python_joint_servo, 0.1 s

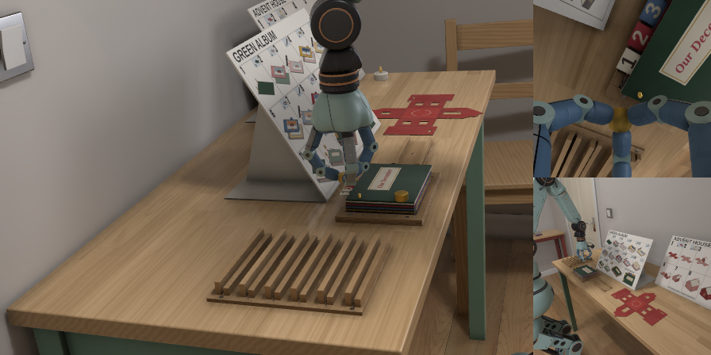R joints -14 16 128 -5 26 -158, 344 90 66, 1 0 -100, -100 7 -1, 16, tips 0 -18 132, 13 7 131, -13 7 131. Torso joints 243. Base. Camera 34 1152 503, 36 -86 -35, -93 -34 -11
arm.servo_j([-0.242, 0.285, 2.230, -0.089, 0.460, -2.752])
arm.gripper.move(0.016)
arm.move_thumb(0.000, -0.018, 0.132)
arm.move_index(0.013, 0.007, 0.131)
arm.move_middle(-0.013, 0.007, 0.131)
torso.move(0.243)
base.move(0.000, 0.000, 0.000)

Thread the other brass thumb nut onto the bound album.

arm.servo_j([-0.213, 0.270, 2.279, -0.091, 0.432, -2.927])
arm.gripper.move(0.001)
arm.move_thumb(0.000, -0.012, 0.129)
arm.move_index(0.005, 0.002, 0.126)
arm.move_middle(-0.005, 0.003, 0.126)
